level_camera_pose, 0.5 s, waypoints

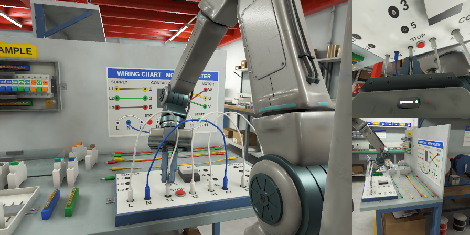R -16 219 491, -5 83 -56, 100 0 -9, 8. Base. Camera 292, 0 14 99, 100 -2 0
R496555373495583444600500491008 B500500500

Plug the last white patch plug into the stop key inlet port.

R496556373495583445600500490008
